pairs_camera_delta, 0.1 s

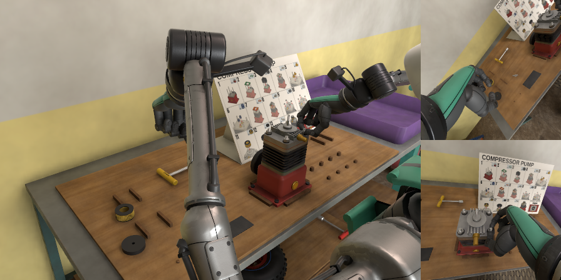R 244 -16 901, -44 85 31, -29 -45 84, 2, tips 17 35 106, 19 59 109, 7 45 64, -10 42 56, -22 42 51. L -38 15 609, -1 89 45, 30 44 -85, 6, tips 18 -32 106, 18 -62 108, 6 -44 74, -10 -40 66, -22 -39 59. Base. Camera 578, 1 -89 -46

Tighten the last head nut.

R: position x=+0 y=+0 z=+0 rotation rx=+0.0 ry=+1.8 rz=+0.8 grip=-2 thumb thumb_x=+2 thumb_y=+20 thumb_z=-12 index index_x=+3 index_y=-20 index_z=-14 middle middle_x=+0 middle_y=+0 middle_z=+0 ring ring_x=+0 ring_y=+0 ring_z=+0 little little_x=+1 little_y=-1 little_z=+0 | L: position x=+0 y=+0 z=+0 grip=+1 thumb thumb_x=+0 thumb_y=+0 thumb_z=+0 index index_x=+0 index_y=+1 index_z=+0 middle middle_x=+0 middle_y=+0 middle_z=+0 ring ring_x=+0 ring_y=+0 ring_z=+0 little little_x=+0 little_y=+0 little_z=+0
